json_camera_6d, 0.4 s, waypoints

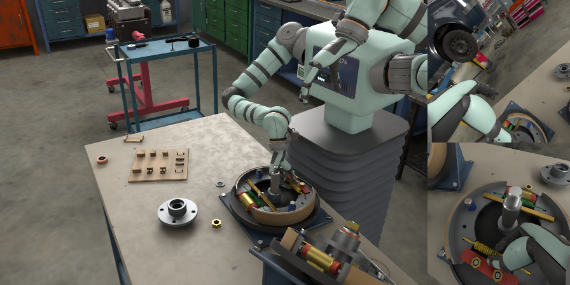R 244 129 1213, 67 73 14, -73 68 -1, 1, tips 14 30 105, 13 49 105, 6 37 52. L 225 -106 817, 3 86 51, 84 -30 45, 81, tips 13 10 103, 18 -89 104, 3 -90 105. Base. Camera 814, -3 -86 -51
{"right": {"position": [0.244, 0.129, 1.213], "rotation": [0.105, 0.098, -0.990, -0.732, 0.682, -0.010], "gripper": 0.001, "thumb": [0.014, 0.030, 0.105], "index": [0.013, 0.049, 0.105], "middle": [0.006, 0.037, 0.052]}, "left": {"position": [0.225, -0.106, 0.817], "rotation": [-0.535, -0.414, 0.737, 0.844, -0.295, 0.447], "gripper": 0.081, "thumb": [0.013, 0.010, 0.103], "index": [0.018, -0.089, 0.104], "middle": [0.003, -0.090, 0.105]}, "base": [0.000, 0.000, 0.000]}

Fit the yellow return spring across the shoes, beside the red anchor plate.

{"right": {"position": [0.243, 0.130, 1.214], "rotation": [0.105, 0.098, -0.990, -0.732, 0.681, -0.010], "gripper": 0.006, "thumb": [0.014, 0.026, 0.105], "index": [0.014, 0.053, 0.106], "middle": [0.006, 0.038, 0.052]}, "left": {"position": [0.225, -0.105, 0.817], "rotation": [-0.535, -0.414, 0.737, 0.844, -0.295, 0.447], "gripper": 0.081, "thumb": [0.013, 0.010, 0.103], "index": [0.018, -0.089, 0.104], "middle": [0.003, -0.090, 0.105]}, "base": [0.000, 0.000, 0.000]}
